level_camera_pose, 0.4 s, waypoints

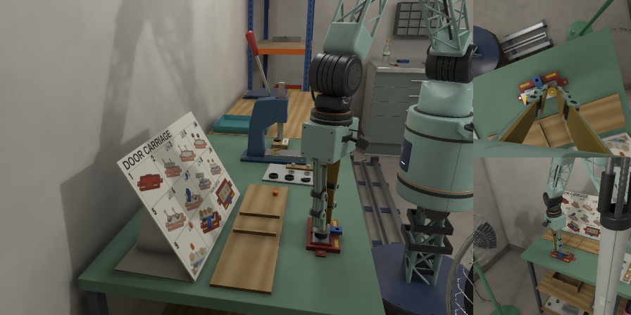R 204 460 789, 0 100 0, -64 0 -77, 24. Base. Camera 1338, 0 36 93, 100 1 0
R551615447500600500436500423024 B500500500

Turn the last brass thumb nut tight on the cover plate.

R551615447500600500403500478000
